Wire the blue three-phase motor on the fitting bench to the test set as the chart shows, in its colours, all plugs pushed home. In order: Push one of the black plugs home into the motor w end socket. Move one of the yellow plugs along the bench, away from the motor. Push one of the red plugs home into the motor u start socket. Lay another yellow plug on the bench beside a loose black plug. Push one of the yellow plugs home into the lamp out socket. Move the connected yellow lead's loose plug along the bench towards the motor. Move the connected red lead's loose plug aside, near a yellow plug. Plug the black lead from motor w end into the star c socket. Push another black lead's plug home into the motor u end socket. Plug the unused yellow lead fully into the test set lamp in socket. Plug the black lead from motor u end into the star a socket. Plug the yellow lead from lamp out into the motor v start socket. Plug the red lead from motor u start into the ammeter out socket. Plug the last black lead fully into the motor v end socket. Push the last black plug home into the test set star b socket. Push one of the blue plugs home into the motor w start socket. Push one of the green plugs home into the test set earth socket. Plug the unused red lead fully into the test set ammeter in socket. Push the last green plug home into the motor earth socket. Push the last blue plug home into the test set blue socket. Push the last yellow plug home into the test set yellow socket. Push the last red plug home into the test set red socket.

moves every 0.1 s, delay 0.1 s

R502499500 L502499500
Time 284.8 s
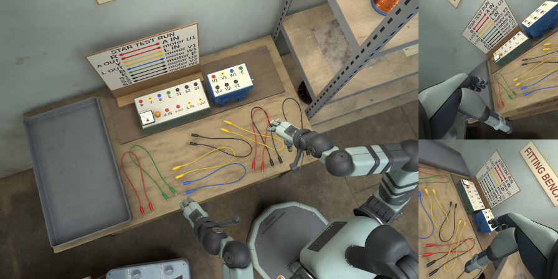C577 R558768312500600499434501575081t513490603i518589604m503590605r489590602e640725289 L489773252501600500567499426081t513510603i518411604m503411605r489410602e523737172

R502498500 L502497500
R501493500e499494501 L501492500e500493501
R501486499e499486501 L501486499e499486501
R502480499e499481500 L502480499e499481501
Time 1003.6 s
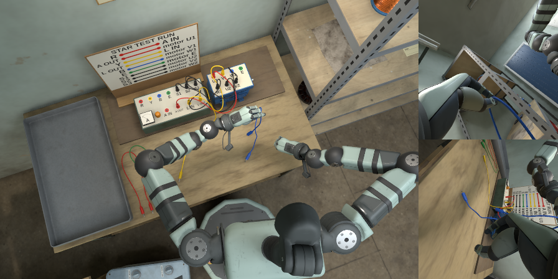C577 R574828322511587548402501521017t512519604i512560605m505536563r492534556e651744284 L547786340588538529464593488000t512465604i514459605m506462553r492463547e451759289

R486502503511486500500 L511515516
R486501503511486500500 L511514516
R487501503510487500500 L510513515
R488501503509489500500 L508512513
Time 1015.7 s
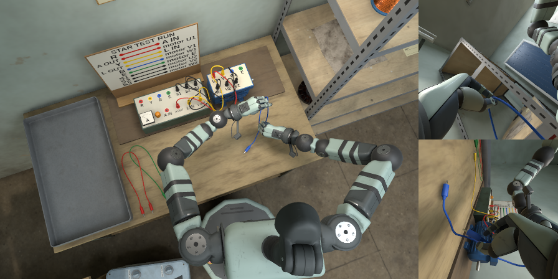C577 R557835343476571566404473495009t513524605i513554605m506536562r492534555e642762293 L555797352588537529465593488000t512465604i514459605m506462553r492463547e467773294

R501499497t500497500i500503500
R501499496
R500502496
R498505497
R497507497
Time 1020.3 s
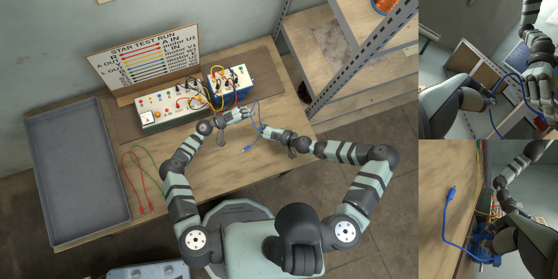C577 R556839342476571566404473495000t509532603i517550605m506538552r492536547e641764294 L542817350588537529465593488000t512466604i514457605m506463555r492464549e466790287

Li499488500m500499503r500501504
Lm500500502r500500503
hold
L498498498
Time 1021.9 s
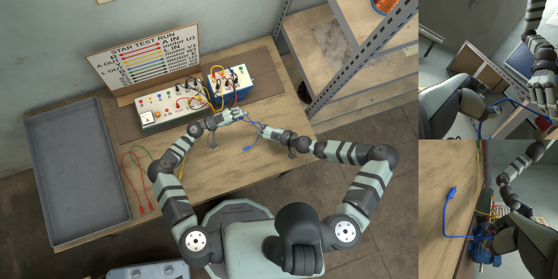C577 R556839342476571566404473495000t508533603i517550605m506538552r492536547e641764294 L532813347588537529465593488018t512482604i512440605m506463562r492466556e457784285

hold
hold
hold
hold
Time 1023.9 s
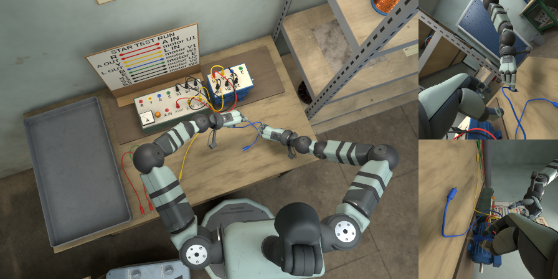C577 R556839342476571566404473495000t508532603i515549605m506538552r492536547e641764294 L528816340535593512412537471026t512487605i512435605m506463562r492466556e456735288

L492487492
Rt506518493 L493489494
L496494496
hold
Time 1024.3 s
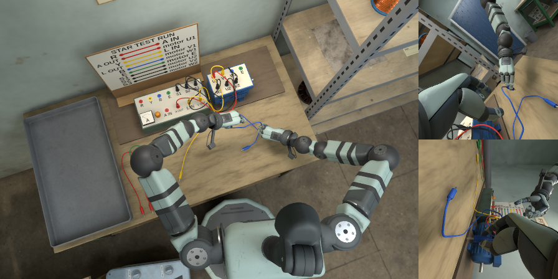C577 R556839342476571566404473494000t508532603i515549605m506538552r492536547e641764294 L525811337529595510410531470026t512487605i512435605m506463562r492466556e455728285

hold
L500499499
hold
hold
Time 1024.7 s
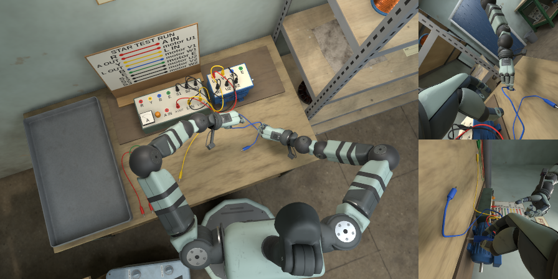C577 R556839342476571566404473495000t508532603i515549605m506538552r492536547e641764294 L525810337530595510410531470026t512487605i512435605m506463562r492466556e455728285

R499494499t505517493i501484493
R498489499501500500500t505515494i501486494
R497484499503497498500t505514495i501487495e504492498
R497481500506493495500
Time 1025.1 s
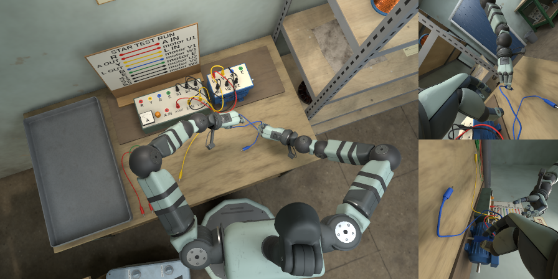C577 R556836342476571567404473494000t507531603i513549605m506538552r492536547e642763294 L525810337530595510410531470026t512487605i512435605m506463562r492466556e454728285

R497478501507492494500t505513496i502488496
R498479503507492494500
R497479505507492495500
R497480507507492495500t504513496i502488496
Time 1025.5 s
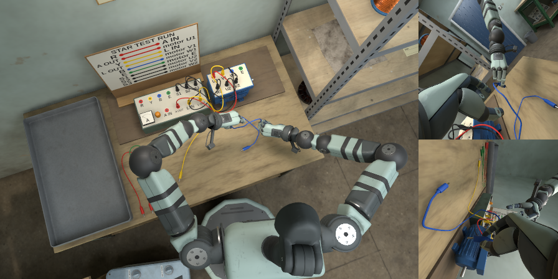C577 R555827344473565571404483480000t507531604i514550605m506538552r492536547e643756293 L525810337530595510410531470026t512487605i512435605m506463562r492466556e454728285

R498481509507492494500
R499482511507492494500t504512496
R498484511506493495500i501489496
R499486511506494496500
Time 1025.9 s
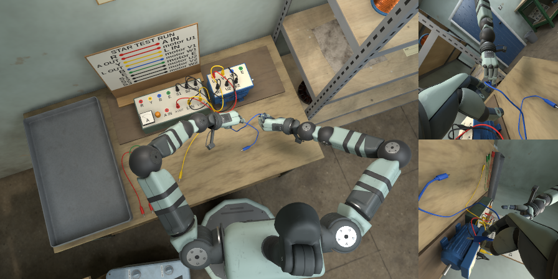C577 R554819348470560574406493467000t507531604i514550605m506538552r492536547e642749294 L525810337530595510410531470026t512487605i512435605m506463562r492466556e454728285

R499490508504495496500
R499493506503496497500
hold
R500498500
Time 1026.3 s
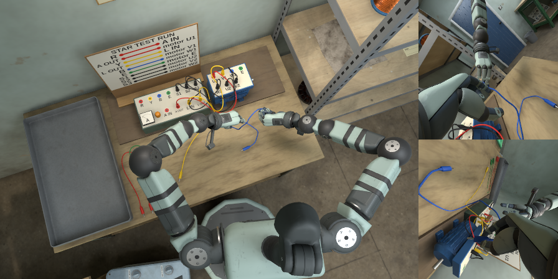C577 R553815352467558575408500460000t507531604i514550605m506538552r492536547e640745295 L525810337530595510410531470026t512487605i512435605m506463562r492466556e454728285

hold
hold
Rt503512496
hold
hold
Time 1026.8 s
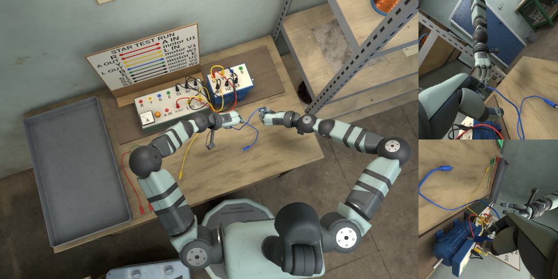C577 R553815353467558575408500460000t507531604i514550605m506538552r492536547e639745295 L525810337530595510410531470026t512487605i512435605m506463562r492466556e454728285

hold
hold
Lt500498500
Rt504514495i502487495 L498498498498497499500t500495500i500504500
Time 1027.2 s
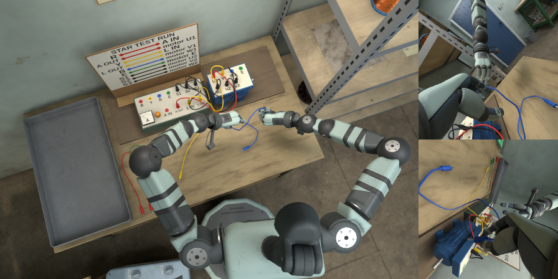C577 R553815353467558575408500460000t506532603i514550605m506538552r492536547e639745295 L525810337530595510410531470026t512487605i512435605m506463562r492466556e454728285

Ri502486495 L496497497495493499500i500505500
Ri502486494 L494497495492489498500t500499499i500502500
L493498494491486497500t501494499i501505500m500500499r500500499
L492498494490485497500t500499500i500501500m499500500
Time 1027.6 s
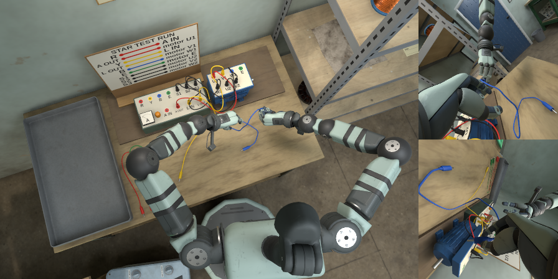C577 R553815353467558575408500460000t505532603i514549605m506538552r492536547e639745295 L523810336531595505415530456020t513483604i512438605m506463562r492466556e453727283

L491499494490485497500t500496500i500504500
L491499494490485497500t500501500i500499500
L491499494489485497500r500500501
L492499494489485496500i500499500
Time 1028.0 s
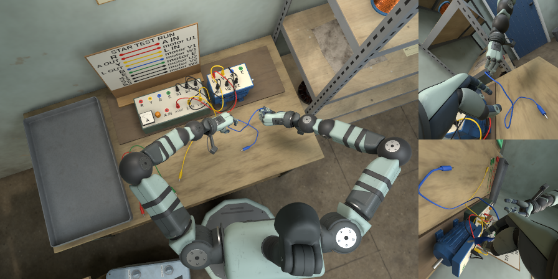C577 R553815353467558575408500460000t505532603i514548605m506538552r492536547e639745295 L519809333535594498430525434016t513480604i513440605m505463562r492466555e449726280

L492499493490485497500
L491499493490485497500
L492500494490485497500
L492500494490485497500
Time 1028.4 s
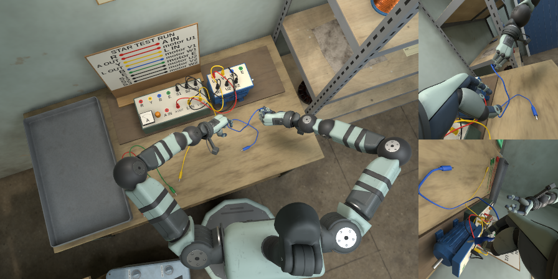C577 R553815353467558575408500460000t504532603i514548605m506538552r492536547e639745295 L516809330541591492448516416017t513481604i513440605m505463562r492466556e445725276

L491500493490485497500
L491500493490485497500
Rt507514495i501488495 L491500493490485497500
L491500494490485497500
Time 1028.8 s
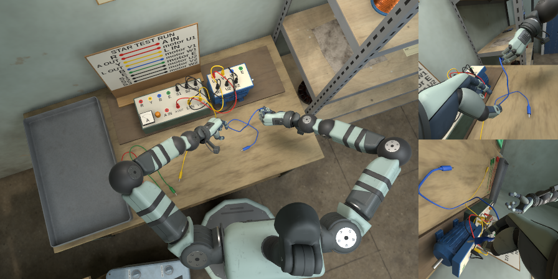C577 R553815353467558575408500460000t505532603i514548605m506538552r492536547e639745295 L512809328548587489470504405017t513481604i513440605m505463562r492466556e443723273

L492501493490486497500e495500495
L492501493490485497500
L492501493489485497500
L492501493489485497500
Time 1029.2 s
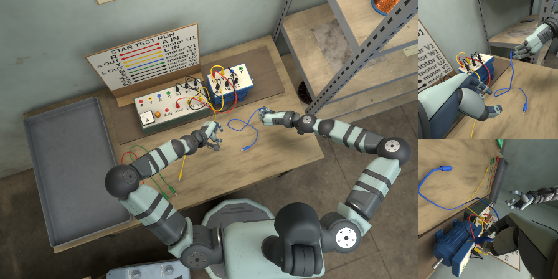C577 R553815353467558575408500460000t505532603i513549605m506538552r492536547e639745295 L509810325555583487492490401017t513481604i513440605m505463562r492466556e441722270

L492501493490485497500
L491501494490485497500
L491501493490486497500
R500494499499500502500 L492501493490485497500
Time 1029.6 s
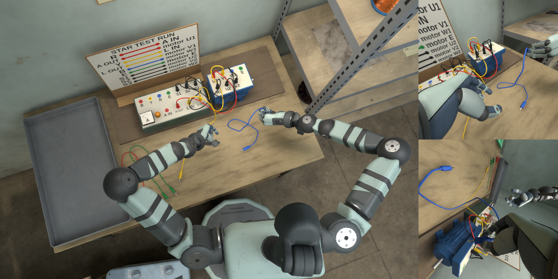C577 R553815353467558575408500460000t505532603i513549605m506538552r492536547e639745295 L505810323562578487514474405017t513481604i513440605m505463562r492466556e440721268

R500489501498501505500 L492501493490485497500
R499484506496502508500 L492501493490485497500
R498482511494502509500 L492502493490485497500
R496483515494502510500 L492502493490485497500
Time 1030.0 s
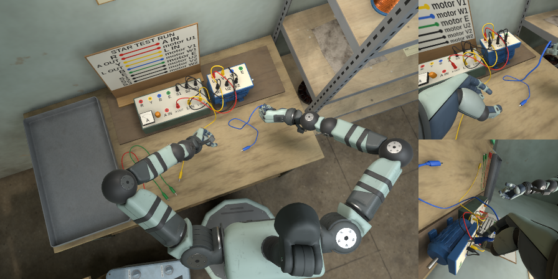C577 R553810355464558573408490462000t505532603i513549605m506538552r492536547e640745294 L502811320568573491533458415017t513481604i513440605m505463562r492466556e440719267

R495485517495502511500 L492502493489485496500
R495487519495502511500 L492502493489485496500
R495489520494502510500e492515508 L492503493490485497500
R495491519495502509500 L493503493491487498500
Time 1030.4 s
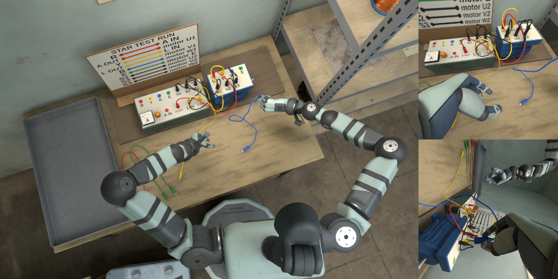C577 R551804363457558569410472467000t505532603i513549605m506538552r492536547e639748296 L498812318573568496548444433017t513481604i513440605m505463562r492466556e440718265

R496493516496501508500 L494503494492489498500
R497494512497501507500 L495504495494491498500
R498496508497501505500 L496505496496494499500
R499498504
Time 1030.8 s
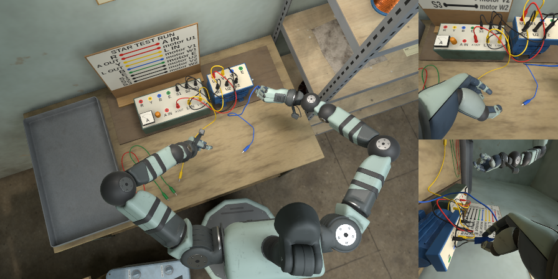C577 R549801370451557566413460470000t505532603i513549605m506538552r492536547e636753298 L496814316576565501556436448017t513481604i513440605m505463562r492466556e440718265

R500499501
L500499499500500500500
hold
hold
hold
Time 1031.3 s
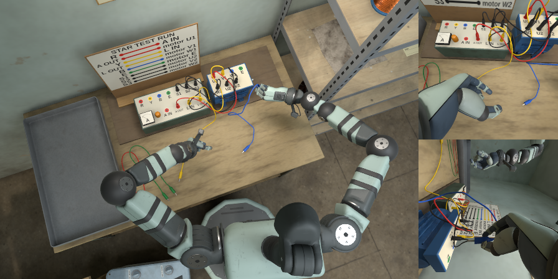C577 R549801371451557566413459471000t505532603i513549605m506538552r492536547e635753299 L496814316576565501557435450017t513481604i513440605m505463562r492466556e440718265

L501500499
hold
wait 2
R501499499
R503499499500501500500 B500500501
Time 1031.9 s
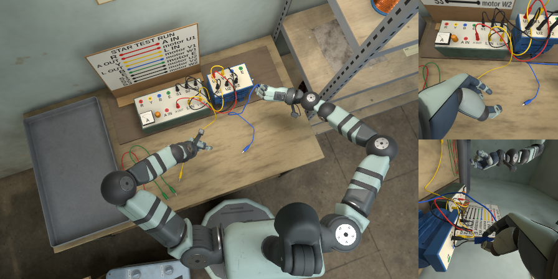C577 R549801371451557566413459471000t505532603i513549605m506538552r492536547e635753299 L496815316576565501557435449017t513481604i513440605m505463562r492466556e440718266

R505499499 B500500503
R506499498500501500500 B500500505
R507499498 B500500507
R509499498500502500500 B500500509
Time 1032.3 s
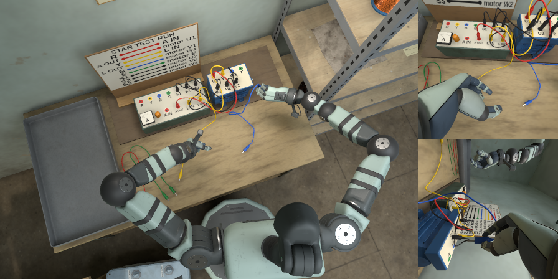C577 R549801371451557566413459471000t505532603i513549605m506538552r492536547e635753299 L495815315576565502557435450017t513481604i513440605m505463562r492466556e439718265

R511499498 B500500510
R513499498501502500500 B500500511
R514499498501503500500t507515495i502488496 B500500513
R516499498500503500500 B500500515
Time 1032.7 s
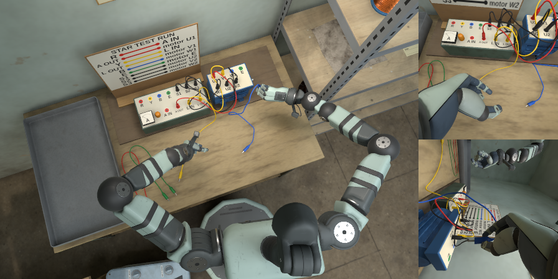C577 R549801371451557566413459471000t505532603i513549605m506538552r492536547e636753300 L491815314576565504559435452017t513481604i513440605m505463562r492466556e438718261

R517499498500503500500 B500500516
R518499498500504500500 B500500517
R520499497500504500500 B500500518
R521499498500504500500 B500500519
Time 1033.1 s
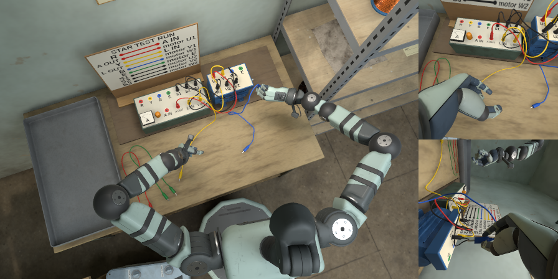C577 R549801371452557566413459471000t505532603i513549605m506538552r492536547e637752301 L486815311575565508561435455017t513481604i513440605m505463562r492466556e436718256

R523500498500504500500 B500500521
R523499498500504500500 B500500521
R524499497500504500500 B500500522
R525499497500505500500e516504488 B500500523
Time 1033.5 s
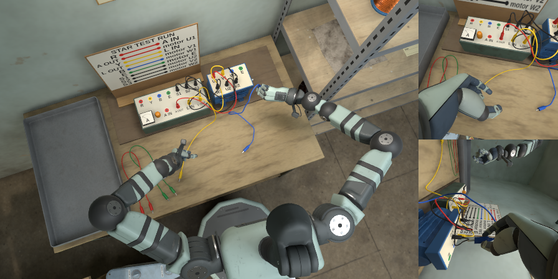C577 R550801371451557566413459471000t505532603i513549605m506538552r492536547e638751302 L480814307575565513564435459017t513481604i513440605m505463562r492466556e433718249

R525499497500505500500 B500500523
R526499497500505500500 B500500523
R526499497500504500500 B500500524
R526500497500505500500 B500500524
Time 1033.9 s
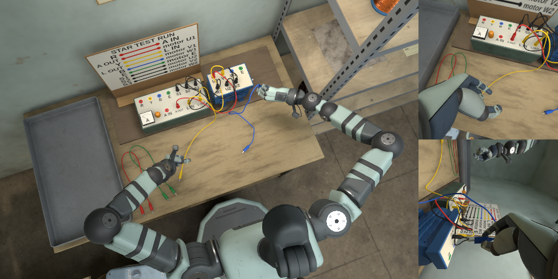C577 R550801371452557566413459472000t505532603i513549605m506538552r492536547e639752302 L474814302574565518567435464017t513481604i513440605m505463562r492466556e431718241

R525500497500505500500 B500500524
R526499498500505500500 B500500524
R526498498500505500500 B500500524
R525499497500505500500 B500500524
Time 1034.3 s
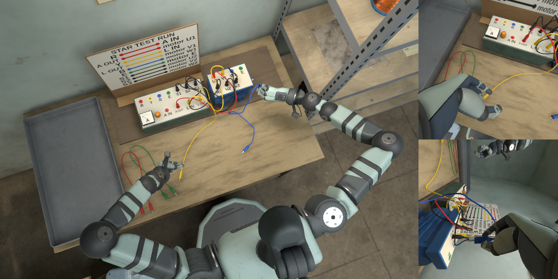C577 R550801371452557567413459472000t505532603i513549605m506538552r492536547e640753302 L468814297572565523569435469017t513481604i513440605m505463562r492466556e429718233

R525499497500504500500 B500500523
R525499497500504500500 B500500523
R523499497500504500500 B500500522
R522500497500504500500 B500500521
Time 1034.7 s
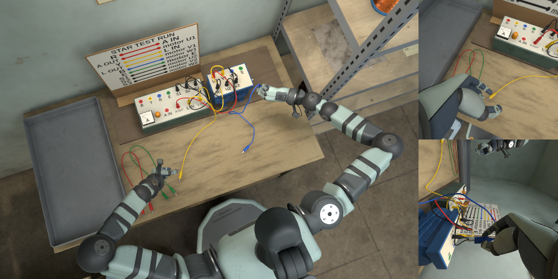C577 R550801371451557566413459472000t505532603i513549605m506538552r492536547e640755301 L462814291570565528571435474017t513481604i513440605m505463562r492466556e428718225

R522499498500504500500 B500500520
R520499498500504500500 B500500519
R519499498500504500500 B500500518
R518499498500504500500 B500500516
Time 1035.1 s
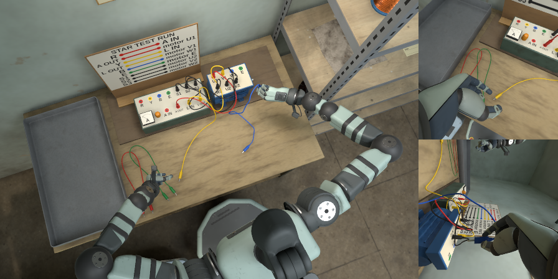C577 R550801371452557566413459472000t505532603i513549605m506538552r492536547e641757300 L457814286568565533573435478017t513481604i513440605m505463562r492466556e428718217

R516499498500503500500 B500500515
R515499498500502500500 B500500514
R513499498501502500500 B500500513
R511499498501502500500 B500500511
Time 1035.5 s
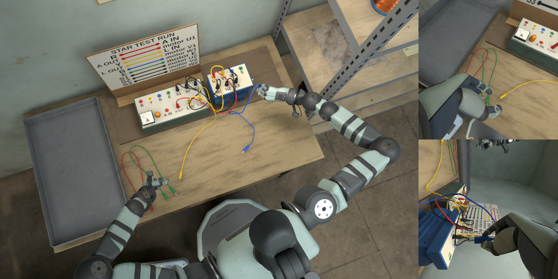C577 R550801371452557566413459472000t505532603i513549605m506538552r492536547e641760299 L454814282567565536574435481017t513481604i513440605m505463562r492466556e427718212

R510499498500502500500 B500500509
R509499498500502500500 B500500508
R507499498 B500500506
R504498498500501500500 B500500505
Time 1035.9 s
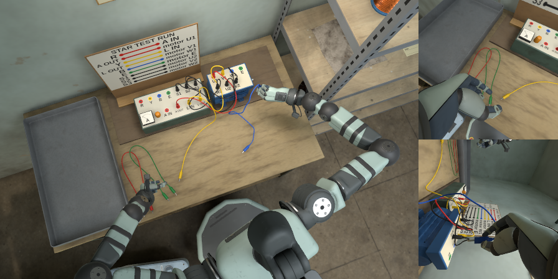C577 R550801371452557566413459472000t505532603i513549605m506538552r492536547e641762298 L452814279566565538574435483017t513481604i513440605m505463562r492466556e428718208

R503499499
hold
hold
hold
R493494499500501500500
